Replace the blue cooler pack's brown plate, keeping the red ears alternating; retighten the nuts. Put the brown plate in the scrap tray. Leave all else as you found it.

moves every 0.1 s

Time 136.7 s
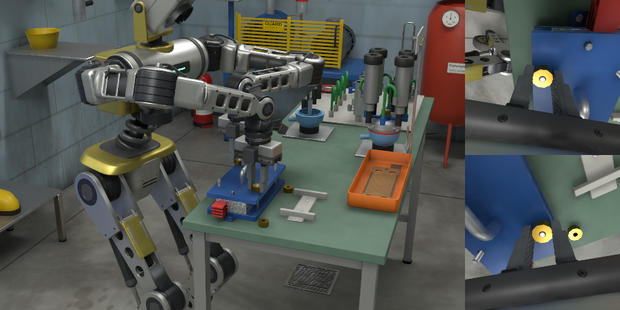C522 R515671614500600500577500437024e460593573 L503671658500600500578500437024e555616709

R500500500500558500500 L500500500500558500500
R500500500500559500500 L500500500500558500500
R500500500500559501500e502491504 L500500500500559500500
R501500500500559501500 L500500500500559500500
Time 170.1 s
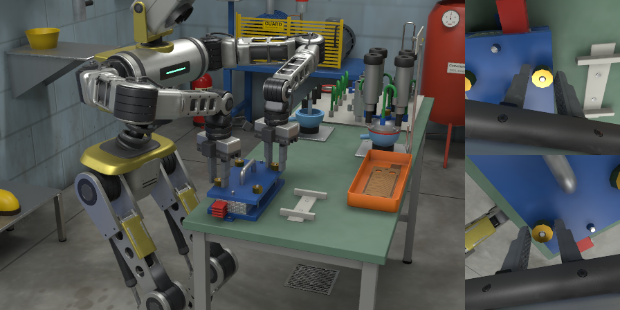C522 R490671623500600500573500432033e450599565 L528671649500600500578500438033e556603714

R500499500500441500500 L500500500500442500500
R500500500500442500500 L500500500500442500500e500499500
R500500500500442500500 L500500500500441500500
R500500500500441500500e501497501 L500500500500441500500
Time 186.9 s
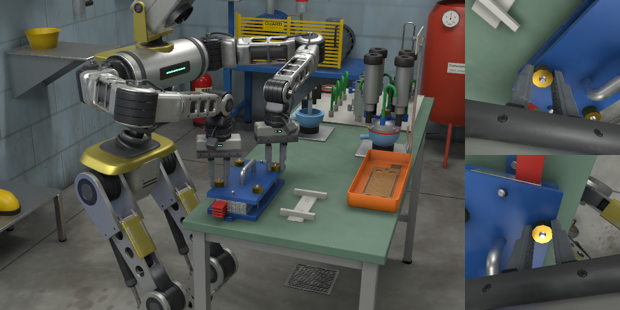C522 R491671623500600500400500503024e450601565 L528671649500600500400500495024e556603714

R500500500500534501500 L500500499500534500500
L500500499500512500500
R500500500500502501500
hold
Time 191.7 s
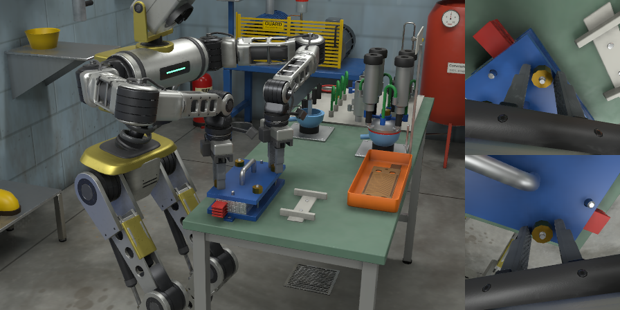C522 R491672623500600500531500405033e450600566 L528671649500600500545500411032e556603714

R500500500500480500500 L500500500500471500500
R500500500500496500467 L500500500500493500467
R500500500500513500500 L500500500500519500500
R500500500500528500500 L500500500500540500500
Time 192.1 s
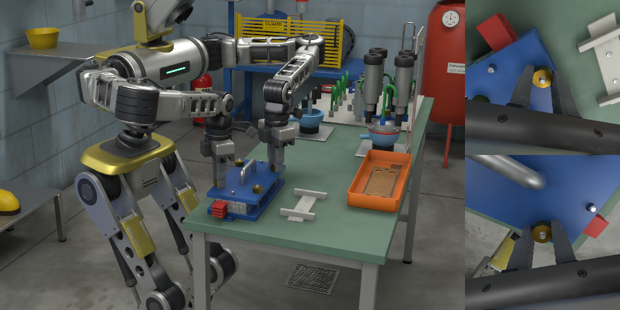C522 R491672623500600500528500404024e450600566 L528672649500600500541500409024e556603714

R500500500500539500500 L500500500500549500500e500497500
R500500500500545500500 L500500500500549500500
R500500500500543500500e499498499 L500500500500543500500
R500500500500538500500 L500500500500537500500
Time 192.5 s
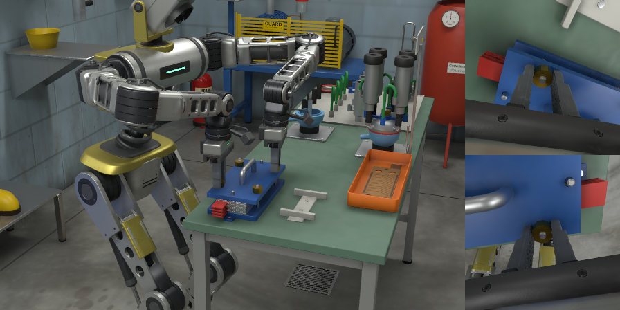C522 R491672623500600500465500406024e450600566 L528672649500600500473500404024e556603714

R500500500500535500500 L500500500500535500500
R500500500500534500500 L500500500500535500500
R500500500500534500500 L500500500500534500500
R500500500500534500500 L500500500500534500500e500497500
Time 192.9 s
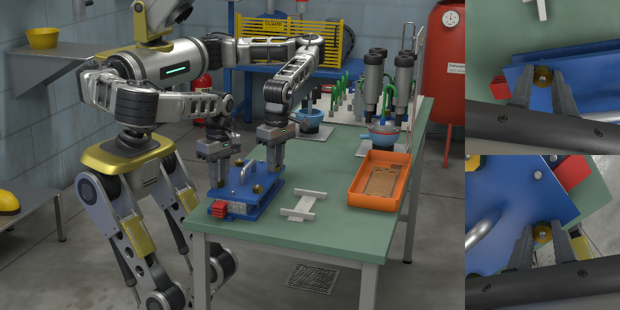C522 R491672623500600500423500436024e450601565 L528672649500600500428500430024e556603714

R500500500500534500500 L500500500500534500500
R500500500500534500500e499498499 L500500500500534500500
R500500500500535500500 L500500500500533500500
R500500500500532500512 L500500500500530500512
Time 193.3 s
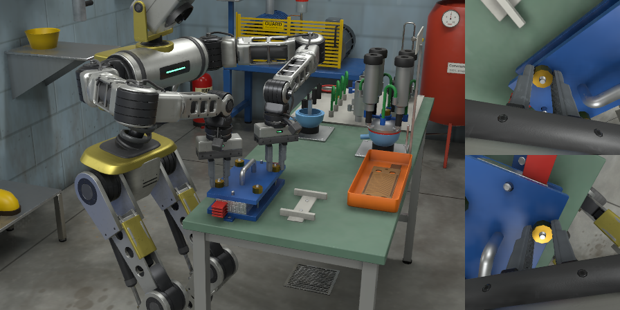C522 R491672623500600500401500483024e450601565 L528672649500600500403500474029e556603714

R500500500500520500500 L500500500500519500500
hold
hold
hold
hold
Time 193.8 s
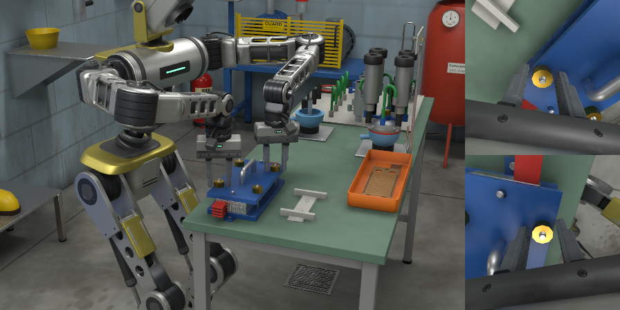C522 R491672623500600500400500495036e450601565 L528672649500600500401500485036e556603714

R500496500 L500496500
R500492500 L500492500
R500485500 L500485500
R500478500500500500534 L501478500500500500534
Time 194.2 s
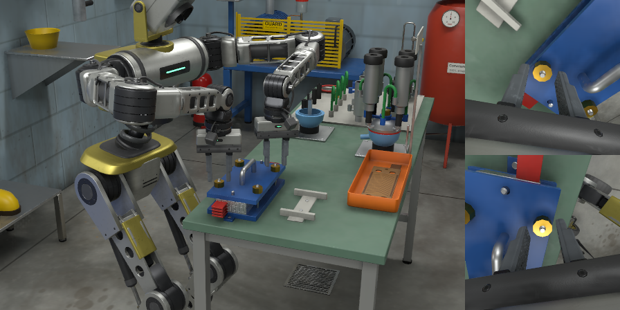C522 R491667623500600500400500495041e449599565 L528667649500600500401500485036e556601715

R499467497 L501467503e498481505
R497459492 L503460508
R492463478 L507463521
R487473466e462488489 L512472533
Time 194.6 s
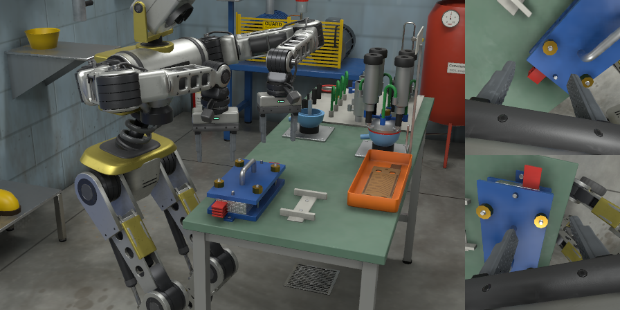C522 R488651616500600500400501495070e442592563 L530651656500600500401500485070e555594721

R486480464 L513479536
R488484468 L512484532
R492489477 L508490523
R495494486 L505494513
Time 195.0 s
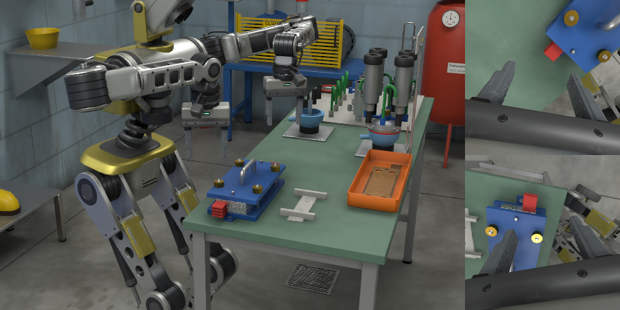C522 R484645604500600500400500495070e427590559 L534645668500600499401500485070e553593737

R498497493 L503497506
hold
L500500500
hold
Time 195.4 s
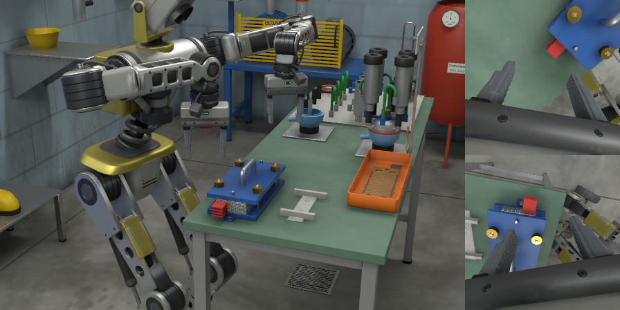C522 R483644603500600500400500495070e426591559 L535644669500600500401500485070e552593739

hold
hold
hold
hold
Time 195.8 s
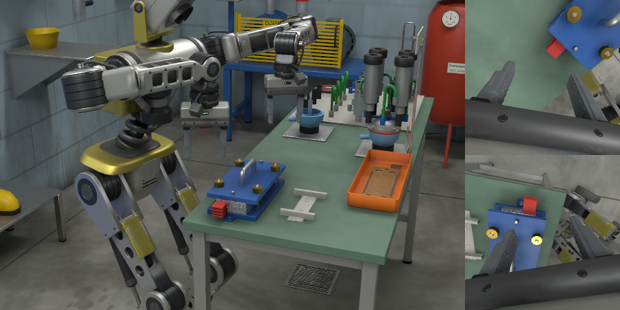C522 R483644603500600500400500495070e426590559 L535644669500600500401500485070e552593739

done
